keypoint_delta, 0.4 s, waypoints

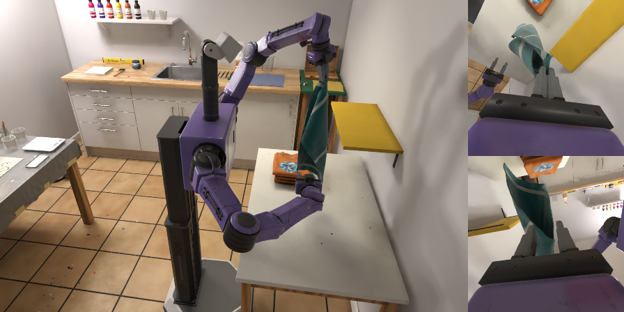R 293 767 1067, 9 21 97, -100 0 10, 41. L 360 413 1253, 26 96 12, 87 -29 39, 5. Base. Camera 1094, 0 53 85, 100 0 0

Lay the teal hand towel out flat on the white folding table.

R525545536478499508477498496 L505511493489502507499499506 B500500500
